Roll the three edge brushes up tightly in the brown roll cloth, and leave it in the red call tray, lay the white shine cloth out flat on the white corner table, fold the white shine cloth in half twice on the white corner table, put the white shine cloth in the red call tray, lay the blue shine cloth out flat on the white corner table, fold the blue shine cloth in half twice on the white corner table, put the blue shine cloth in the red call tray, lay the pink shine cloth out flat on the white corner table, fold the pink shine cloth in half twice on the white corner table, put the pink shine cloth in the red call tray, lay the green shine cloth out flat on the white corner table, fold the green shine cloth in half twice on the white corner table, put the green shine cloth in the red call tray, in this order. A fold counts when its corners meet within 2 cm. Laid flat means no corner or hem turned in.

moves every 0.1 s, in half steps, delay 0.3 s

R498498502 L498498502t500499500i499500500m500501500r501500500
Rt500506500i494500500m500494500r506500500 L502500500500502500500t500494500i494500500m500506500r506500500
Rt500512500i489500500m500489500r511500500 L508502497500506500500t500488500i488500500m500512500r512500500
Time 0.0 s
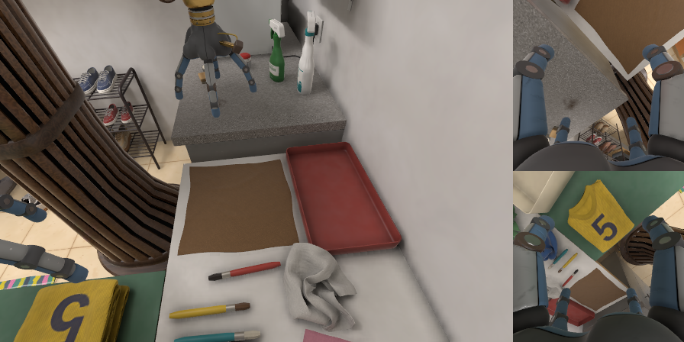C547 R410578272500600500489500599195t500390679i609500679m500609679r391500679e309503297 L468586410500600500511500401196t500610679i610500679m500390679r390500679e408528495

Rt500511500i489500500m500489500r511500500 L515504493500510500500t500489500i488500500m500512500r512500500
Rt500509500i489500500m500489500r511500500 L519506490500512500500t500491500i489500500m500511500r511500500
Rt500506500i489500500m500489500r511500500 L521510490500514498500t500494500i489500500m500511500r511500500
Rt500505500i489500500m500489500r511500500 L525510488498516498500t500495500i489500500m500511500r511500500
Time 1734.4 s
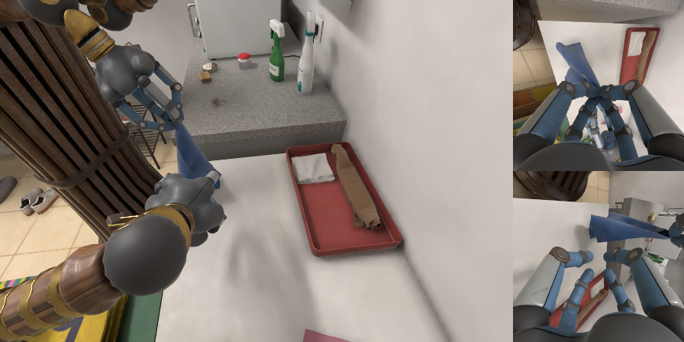C547 R466603327492564576566446553034t500473679i527500679m500527679r473500679e374591260 L450579364547588500557470577007t500514675i513500674m500488674r490502673e482501443

R494500498506498502500 L498496502504510502500
R492502497508496501500 L498496502506514502500
R492502497508496501500 L498496502508518501500
R490502495510498501500 L498496502510520501500
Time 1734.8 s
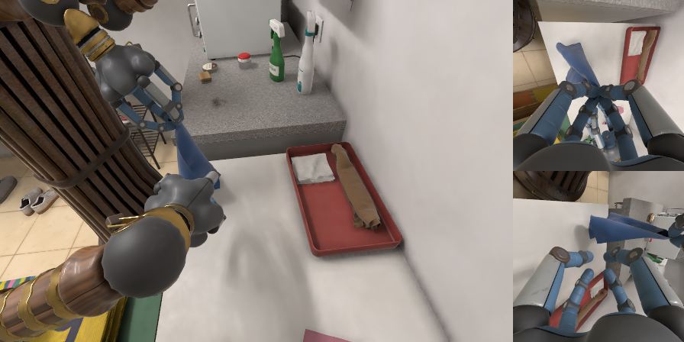C547 R465603327491562578566445552034t500473679i527500679m500527679r473500679e373592260 L450579364547588499560469574007t500514675i513500674m500488674r490502673e482501443

R488502495512496501500 L498494502510522501500
R488502495512496503500 L498494502512524501500
R488502497512496503500 L498494502514526503500
R486504497510496503500 L498494502514528503500e500500504
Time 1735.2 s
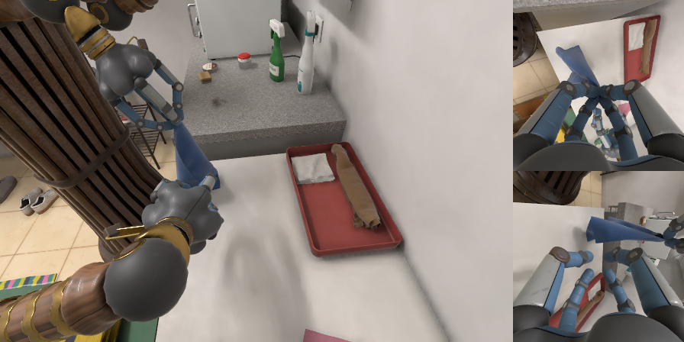C547 R463604325488556582565441549034t500473679i527500679m500527679r473500679e372595261 L449578364545589499571465561007t500514675i513500674m500488674r490503673e483502444

R486504497510494503500 L498494502514530503500
R486504497510494501500e498502500 L498492502514530503500
R488504499510496501500e494496496 L498494502514532503500
R488502501508498501500e494494494 L498494502516532503500
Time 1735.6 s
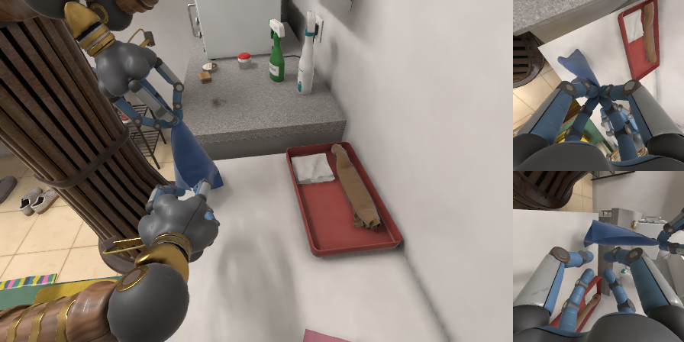C547 R460605324484548586565439546034t500473679i527500679m500527679r473500679e371599263 L449577363543590499583461541007t500514675i513500674m499488674r490503673e483502445

R486502503508498501500e494494494 L498494500516532503500
R484504503508496501500 L496492500514532503500
R484504503508496501500 L498492502514532503500
R484504505508498501500 L498494502516530501500
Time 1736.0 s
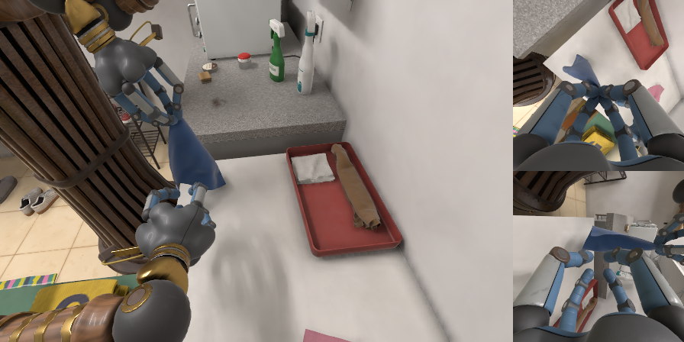C547 R457605324482542589564436543034t500473679i527500679m500527679r473500679e368598262 L449576363541591500590459514006t500514675i513500674m499488674r490503673e483502445

R483504507508498501500 L498494502516530501500e500500496
R481506508508496501500 L496494500514530503500
R481506508506496502500 L498494502512526503500
R483506507506496502500 L498496502512524503500
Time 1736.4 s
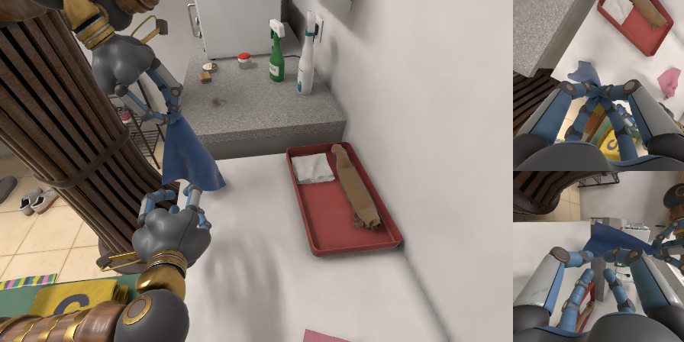C547 R454607324480535591564434540034t500473679i527500679m500527679r473500679e366602263 L449575363540592501591461487006t500514674i513500674m499488674r490503673e483503445

R483506509508498501500 L498496502512524501500
R483506509508498501500 L498494500510522501500
R483504507506496502500 L498494500508518501500
R485504509506496502500 L498496502506514502500e498498498
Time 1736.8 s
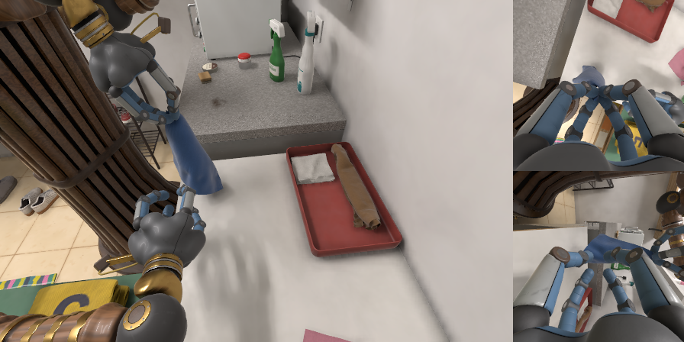C547 R450608326477530593564433537034t500473679i527500679m500527679r473500679e363606266 L449574363538592503587465465006t500514674i513500674m499488674r490503673e483504444

R485506509506498502500e494506504 L498498504506512502500
R485504509504498502500e494504502 L498498504504508500500
R487502507504498502500 L498498502502506500500
R489504507504498502500
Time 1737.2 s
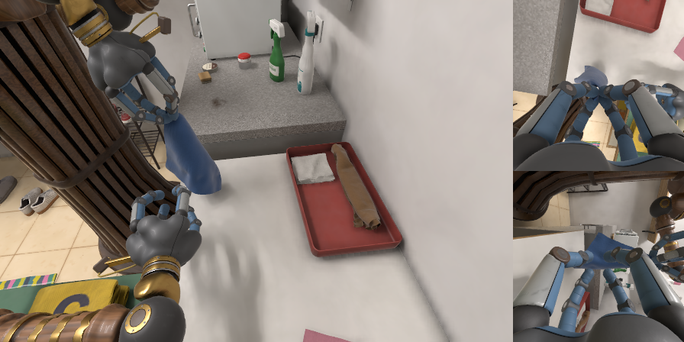C547 R447609327475525594564431535034t500473679i527500679m500527679r473500679e361609267 L449573363537593504583469453006t500514674i513500674m499488674r490503673e483503444

R491502507
R493502507502498500500
R492500505
hold
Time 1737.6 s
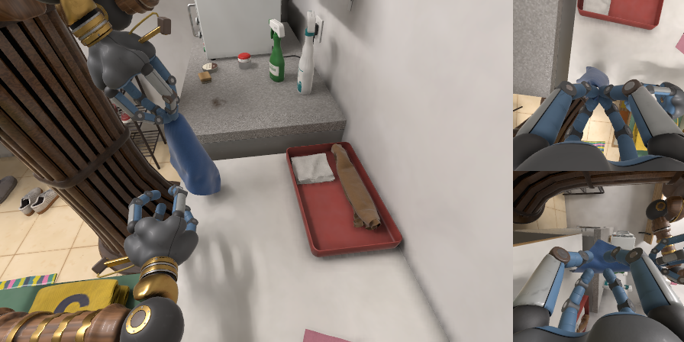C547 R444610328474522594564431534034t500473679i527500679m500527679r473500679e360611268 L449573362537593504581469451006t500514674i513500674m499488674r490503673e483503444

R498498502500500500500
hold
hold
hold
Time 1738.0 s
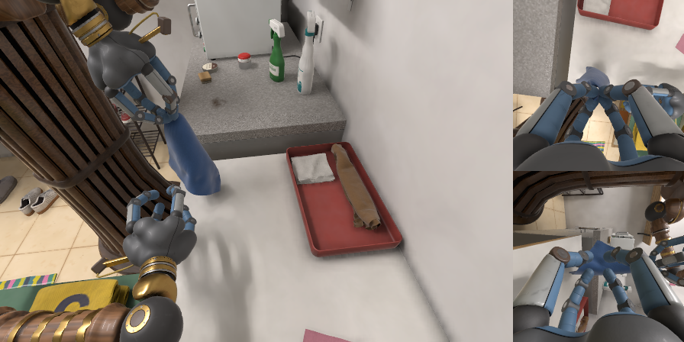C547 R443611328473521594564431534034t500473679i527500679m500527679r473500679e359611269 L449573362537593504581469451006t500514674i513500674m499488674r490503673e483503444

hold
hold
hold
hold
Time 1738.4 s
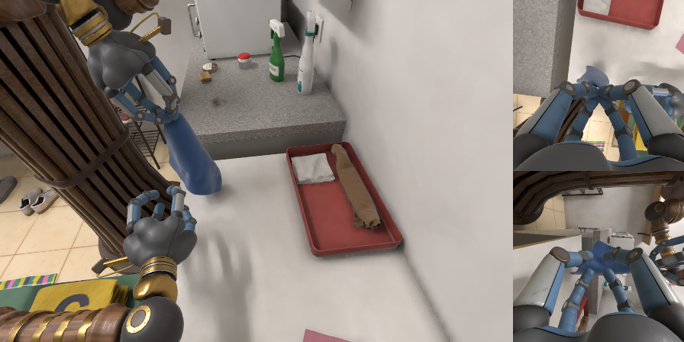C547 R443611328473521594564431534034t500473679i527500679m500527679r473500679e359611269 L449573362537593504581469451006t500514674i513500674m499488674r490503673e483503444

hold
hold
hold
hold
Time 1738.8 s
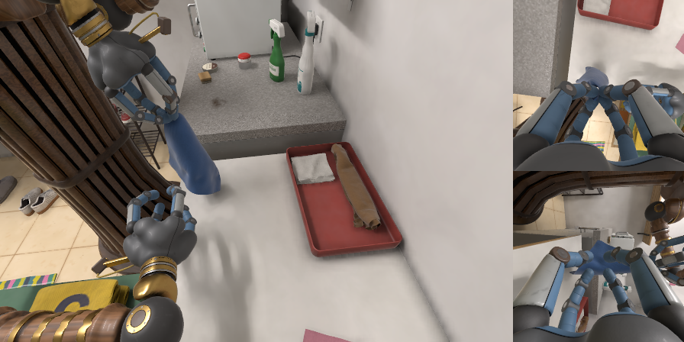C547 R443611328473521594564431534034t500473679i527500679m500527679r473500679e359611269 L449573362537593504581469451006t500514674i513500674m499488674r490503673e483503444

hold
hold
hold
hold
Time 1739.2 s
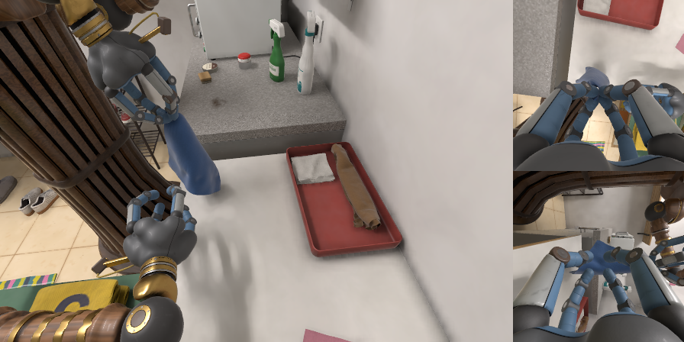C547 R443611328473521594564431534034t500473679i527500679m500527679r473500679e359611269 L449573362537593504581469451006t500514674i513500674m499488674r490503673e483503444

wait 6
R498498502500502500500 L498498504498496500500
R498498500500504500500 L498498504498490500500
R498498498500506500500 L498498502496486498500
R498498496498508500500 L498498500494486498500
R498498494498510500500 L496498502494484498500
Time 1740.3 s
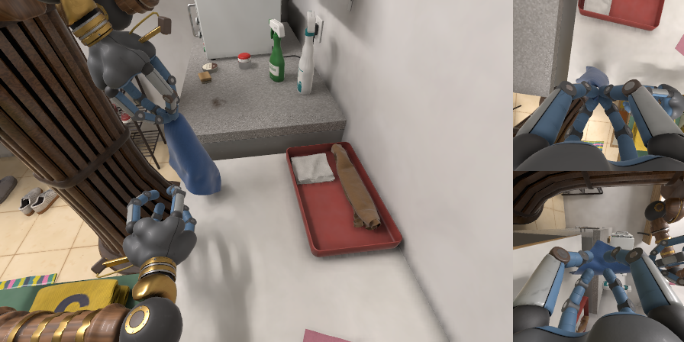C547 R443610328475521594564431533034t500473679i527500679m500527679r473500679e358612269 L449573363537593504583469454006t500514674i513500674m499488674r490503673e483503444

R498498494498510500500 L498498504494482500500
R498498494498510500500 L498498502494480500500
R498498494498512500500 L498498502494478498500
R498500496500512500500 L498498502492476499500
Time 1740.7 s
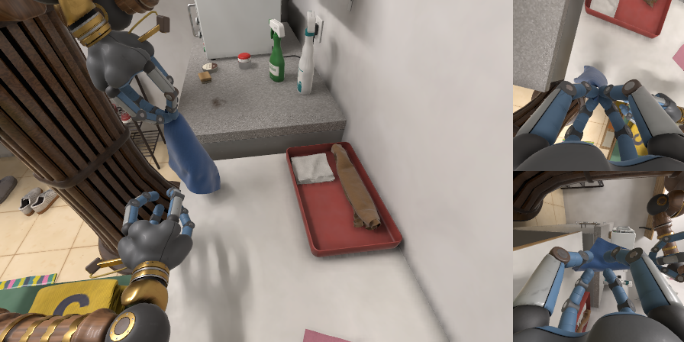C547 R443610327481522596567431529034t500473679i527500679m500527679r473500679e354613269 L448573362537593505588467466006t500514674i513500674m499488674r490503673e483503443

R498498494500512498500 L496498502492474499500e498494498
R498498496498510498500 L496498502492472499500m501518489
R496498496498510500500 L498498502490472499500
R498498496498512500500e480502500 L498500502490472499500
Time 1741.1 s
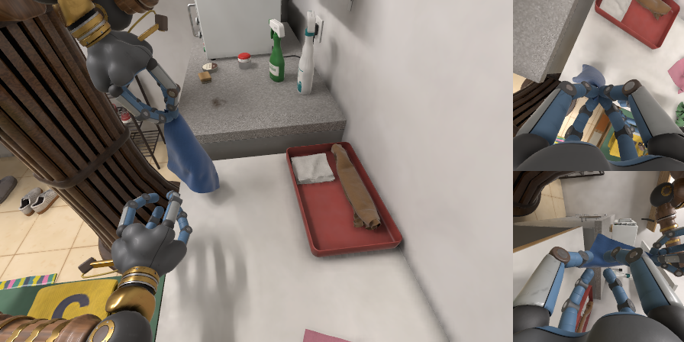C547 R444611325490523597569431523034t500473679i527500679m500527679r473500679e349615270 L448573362537593506592465485006t500514674i513500674m499488674r490503673e482502443

R498498498498512500500 L498500504490470499500m501518488
R496498498498510500500 L498498502490470499500e496492496
R496498500498508500500 L498498502490468499500
R498498502498508500500 L496498502490468499500
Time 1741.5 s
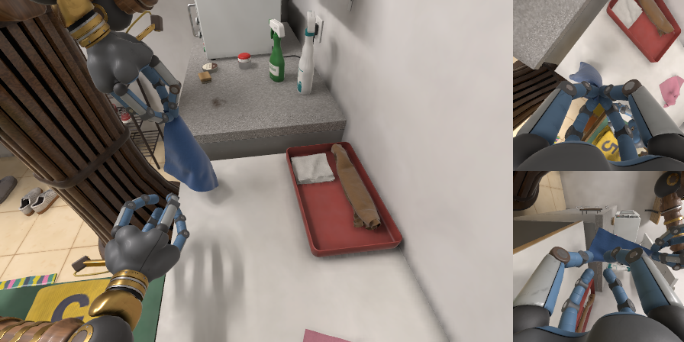C547 R444611324498524597571432518034t500473679i527500679m500527679r473500679e344616271 L448573362536593508593463509006t500514675i513500674m499488674r490503673e482501442

R498498502500508500500 L498498502490468499500
R498498502500508500500 L498498502490468499500
R498500504498508500500 L498498502488466499500
R498500504498508500500 L498498502488466499500e494490500
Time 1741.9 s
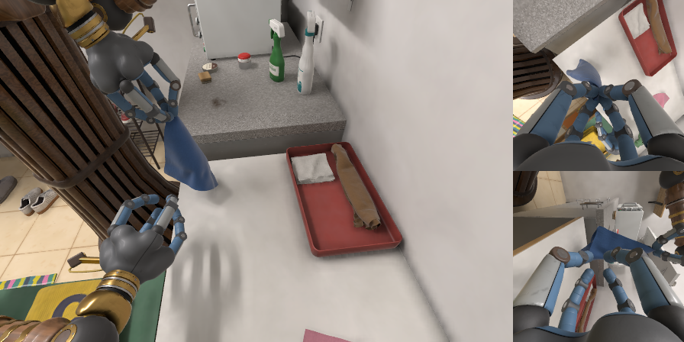C547 R444611323504525597572432514034t500473679i527500679m500527679r473500679e341617272 L448573362535593509587464534006t500514675i513500674m499488674r490503673e481500442

R498500502498508500500 L498498504490466499500
R496500504498508500500 L496496504490468499500
R496500504500508500500 L498498502490468499500
R498502504500508500500 L498498502490466499500
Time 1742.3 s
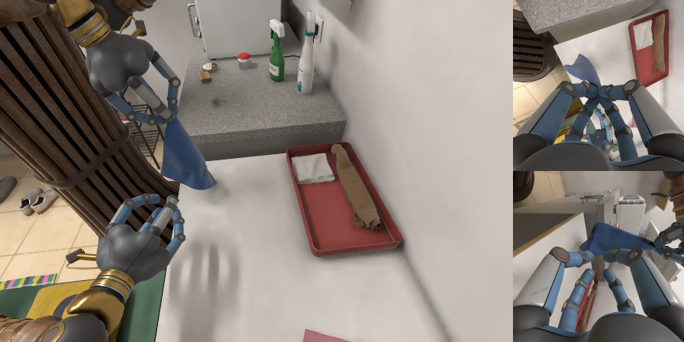C547 R444611323510526596573432511034t500473679i527500679m500527679r473500679e337619274 L448573362533594510574467558006t500514675i513500674m499488674r490503673e480498442

R498502504498506498500 L498498502488468499500
R498500504498506498500 L498498502488468497500
R498498502498506500500 L498498502490468499500e496490500
R498500502500506500500 L496498502490470499500
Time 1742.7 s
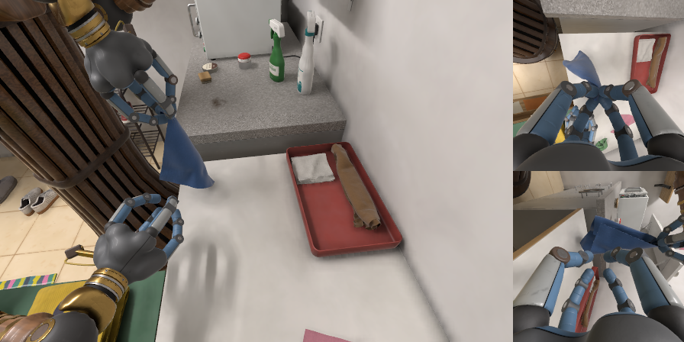C547 R444612324515527595573432507034t500473679i527500679m500527679r473500679e334621276 L447573362532594511557472577006t500514675i513500674m499488674r490503673e480497442

R496500504500504500500 L498498502490472499500
R496500504 L498498504492472499500e508520497
R498500502498502500500 L498498504492474499500e516536495
L498500502492476499500
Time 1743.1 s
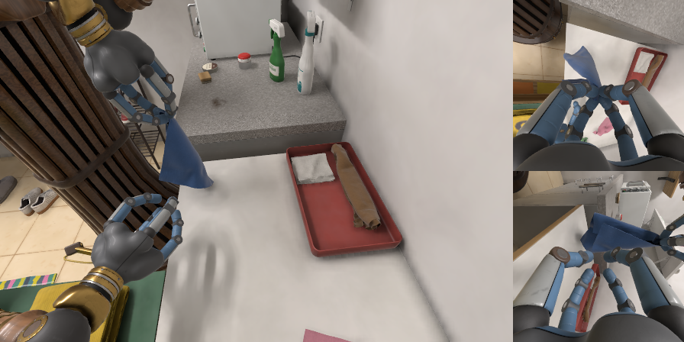C547 R443612324519527594573432504034t500473679i527500679m500527679r473500679e332622278 L447573362531595511536478590006t500514675i513500674m499488674r490503673e479495443

L498500502492476499500
L496498502492476499500
L496496504492478499500
L498498504494482500500
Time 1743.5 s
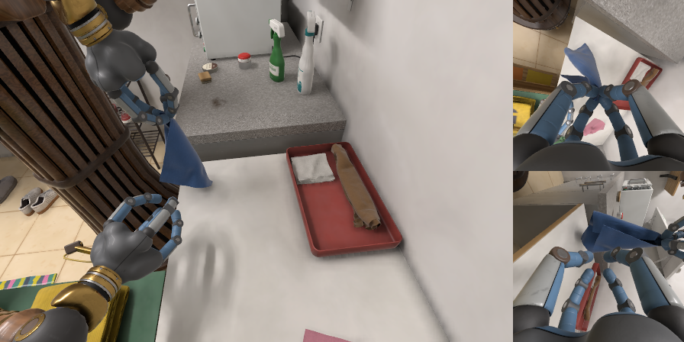C547 R444612324520528594573432504034t500473679i527500679m500527679r473500679e331622278 L447573362529595511518484597006t500514675i512500674m499488674r490503673e481499443

L500498502494484500500
L500498502494484498500
L498498502496486498500
L496500502496490500500
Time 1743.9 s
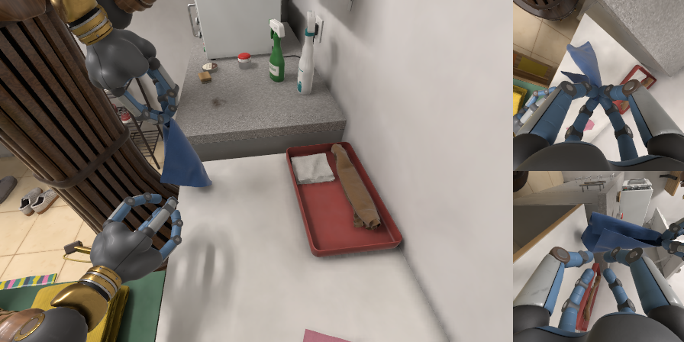C547 R443612324520527594573432504034t500473679i527500679m500527679r473500679e331622278 L447573362528595510503488599006t500514675i512500674m499488674r490503673e481498443

L498500502498492500500
L500498504498494500500
hold
hold
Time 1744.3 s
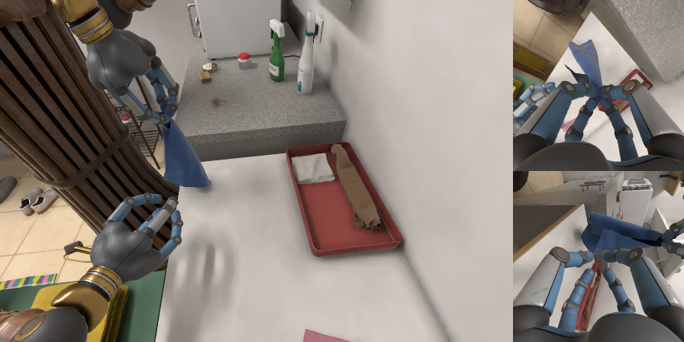C547 R443612324520527594573432504034t500473679i527500679m500527679r473500679e331622278 L447573362528596510494491599006t500514675i512500674m499488674r490503673e481498443

hold
hold
hold
L498498502500498498500
hold
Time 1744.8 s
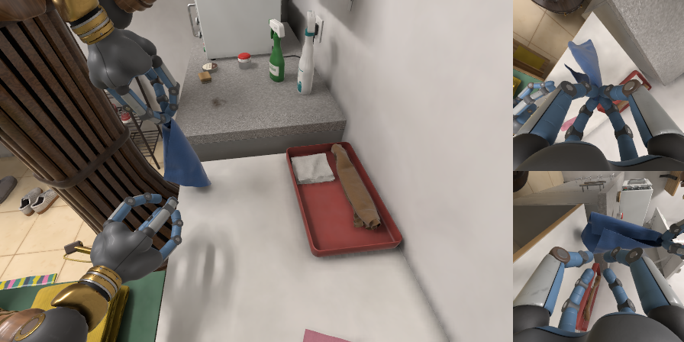C547 R443612324520527594573432504034t500473679i527500679m500527679r473500679e331622278 L447573362527596510493492599006t500514675i512500674m499488674r490503673e481498444

L498498502500500500500
L498500504
hold
hold
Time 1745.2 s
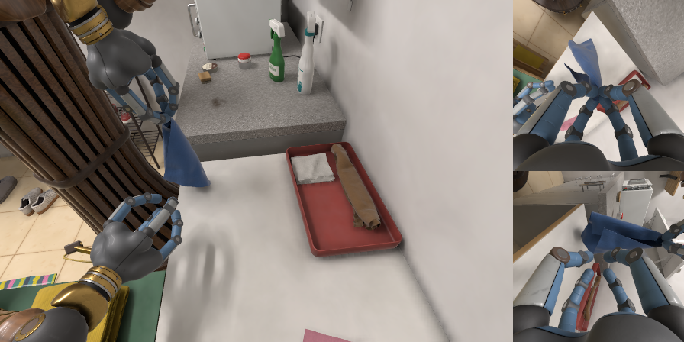C547 R443612324520527594573432504034t500473679i527500679m500527679r473500679e331622278 L447573362528595510492492599006t500514675i512500674m499488674r490503673e481498443

hold
hold
hold
hold
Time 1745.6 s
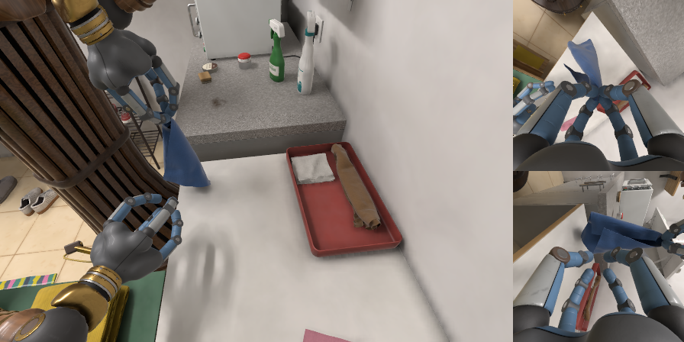C547 R443612324520527594573432504034t500473679i527500679m500527679r473500679e331622278 L447573362528596510492491599006t500514675i512500674m499488674r490503673e481498444

hold
hold
hold
hold
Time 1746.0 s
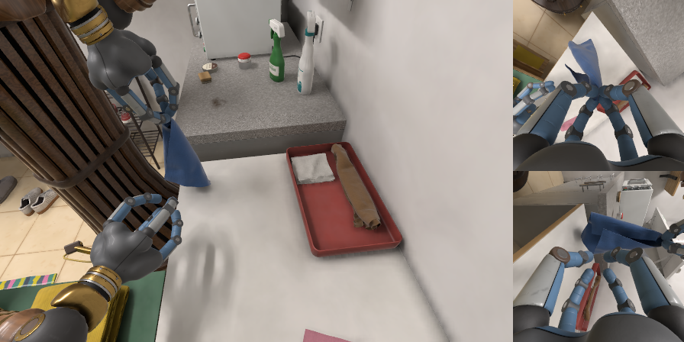C547 R443612324520527594573432504034t500473679i527500679m500527679r473500679e331622278 L447573362528596510492491599006t500514675i512500674m499488674r490503673e481498444

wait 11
L498496502
hold
L500494504
L500492504
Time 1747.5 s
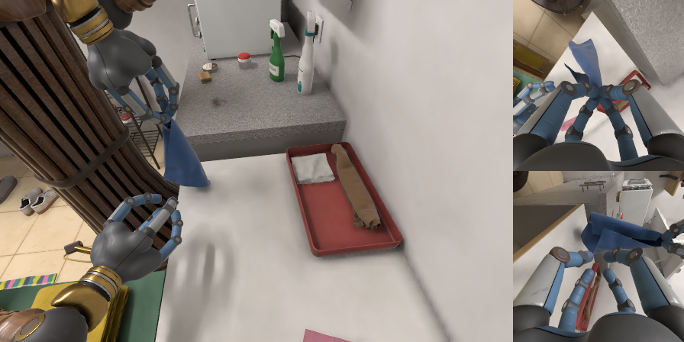C547 R443612324520527594573432504034t500473679i527500679m500527679r473500679e331622278 L447573362528596510492491599006t500514675i512500674m499488674r490503673e481498444

L500490504
L500492504
L500492504
L500490504
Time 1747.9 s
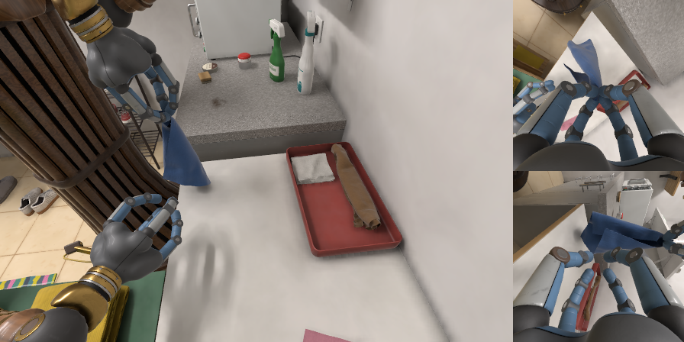C547 R443612324520527594573432504034t500473679i527500679m500527679r473500679e331622278 L447572362528596510492491599006t500514675i512500674m499488674r490503673e481497444

L502490504
L502490504
L500490504
L500492504498498500500
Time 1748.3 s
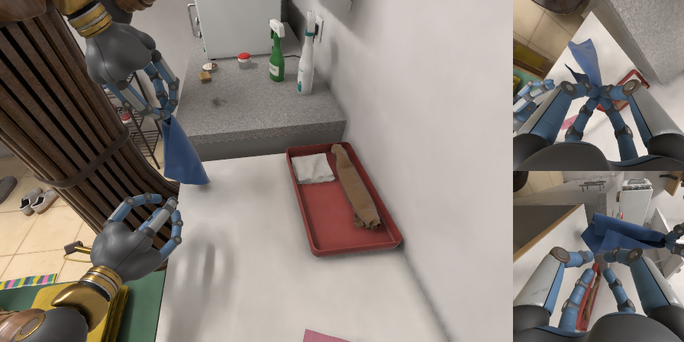C547 R443612324520527594573432504034t500473679i527500679m500527679r473500679e331622278 L447570362528596510492492599006t500514675i512500674m499488674r490503673e481497445

L500492504
L500492504
hold
L500496502
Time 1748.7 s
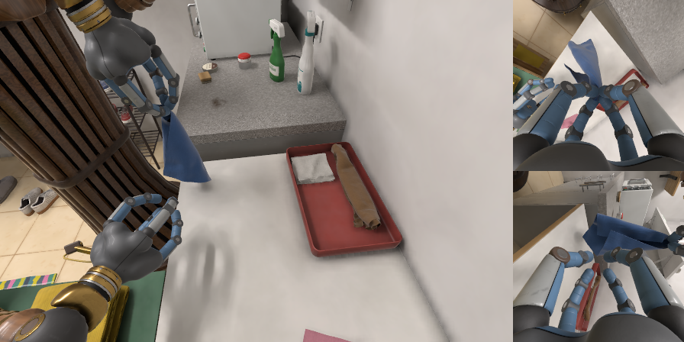C547 R443612324520527594573432504034t500473679i527500679m500527679r473500679e331622278 L448568362527596510492492599006t500514675i512500674m499488674r490503673e481496446

Le498496500
L498498504
hold
hold
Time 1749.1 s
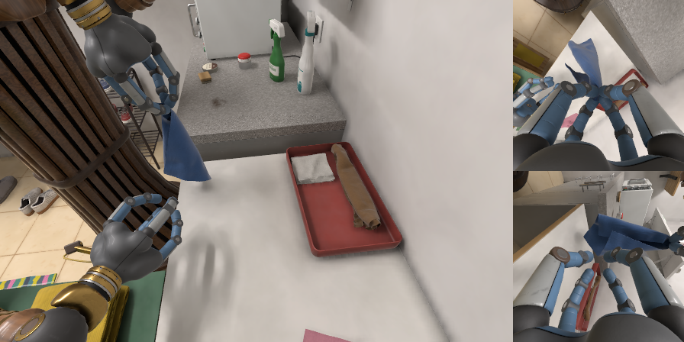C547 R443612324520527594573432504034t500473679i527500679m500527679r473500679e331622278 L448567362527596510492492599006t500514675i512500674m499488674r490503673e480496446

hold
hold
hold
hold
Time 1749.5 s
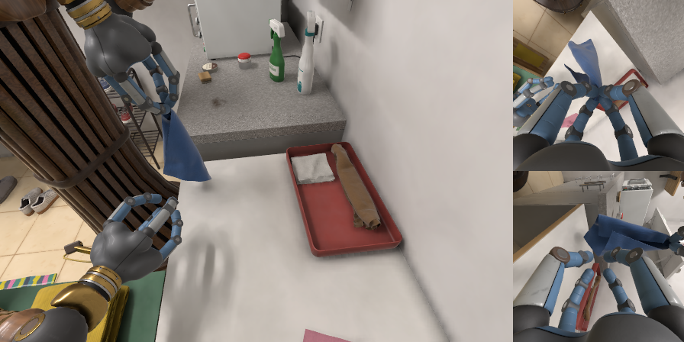C547 R443612324520527594573432504034t500473679i527500679m500527679r473500679e331622278 L448567363527596510492492599006t500514675i512500674m499488674r490503673e480495446

Re499490490
Re492476477
Re487462467
R498498502e487456463
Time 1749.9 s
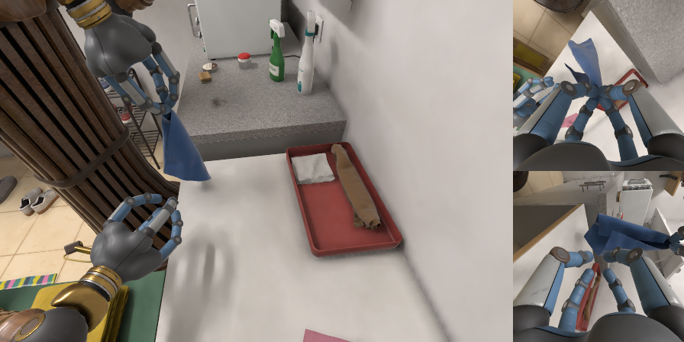C547 R443612324520527594573432504034t500473679i527500679m500527679r473500679e331621277 L448567363527596510492492599006t500514675i512500674m499488674r490503673e480495446

Re487452463
Re489452465
Re491450465
Re493450466
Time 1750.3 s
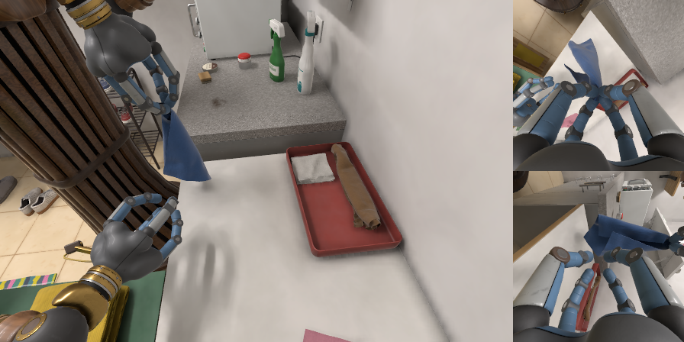C547 R443612324520528594573432504034t500473679i527500679m500527679r473500679e327612269 L448567363527596510492492599006t500514675i512500674m499488674r490503673e480495446

Re495450468
Re498450470
Re500448470
Re502460478
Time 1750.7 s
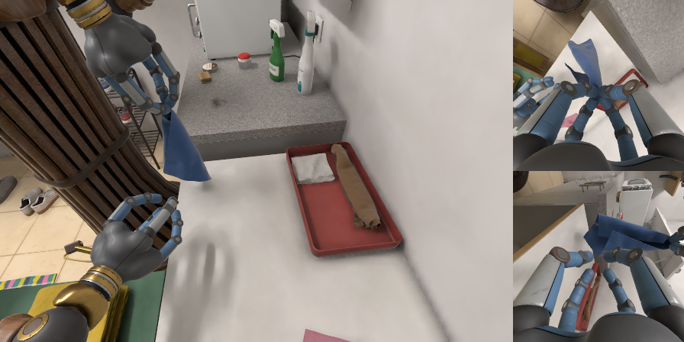C547 R444612324520527594573432504034t500473679i527500679m500527679r473500679e325601262 L448567363527596510492492599006t500514675i512500674m499488674r490503673e480495446

hold
hold
hold
hold
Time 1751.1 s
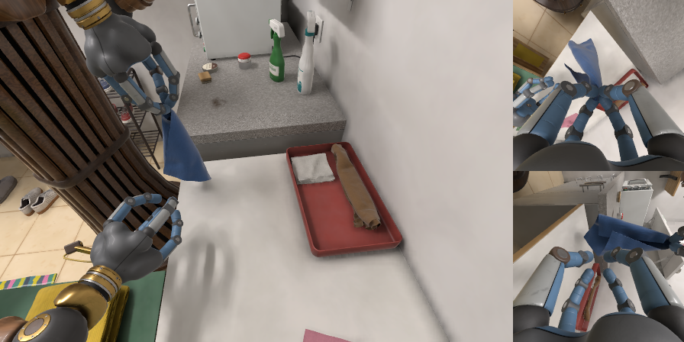C547 R443612324520527594573432504034t500473679i527500679m500527679r473500679e325593257 L448567363527596510492492599006t500514675i512500674m499488674r490503673e480495446

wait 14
R500496504 L498498502500496500500
R502496504 L498498502500492500500
R502494506 L498498502500490500500
R504494506 L498498504500488500500
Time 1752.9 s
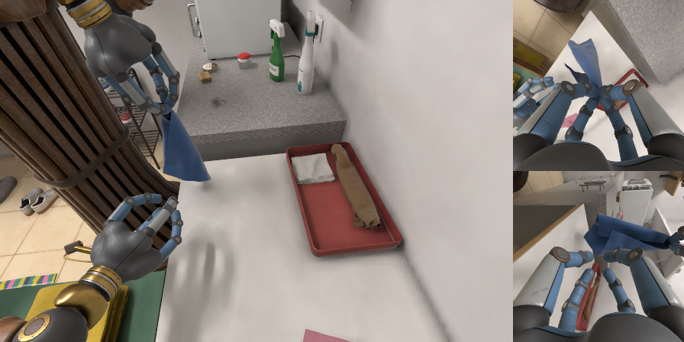C547 R443612324520527594573432504034t500473679i527500679m500527679r473500679e325593257 L448567363527596510491492599006t500514675i512500674m499488674r490503673e480495446

R504494506 L498498504500486500500
R504492506498498500500 L498500504500484500500
R505492508 L498500504500482500500
R507492507 L498498504500480500500
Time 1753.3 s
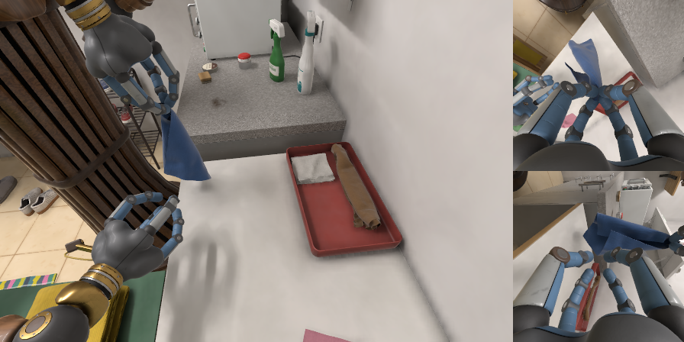C547 R445611325520528594573432504034t500473679i527500679m500527679r473500679e326593257 L448567363526596512483492598006t500514675i512500674m499488674r490503673e480495445

R507492507 L498498504500478500500
R507492507 L498498504500478500500e493492493
R507492507498498500500 L498498504500478500500
R507490507e517488493 L498498504500476500500
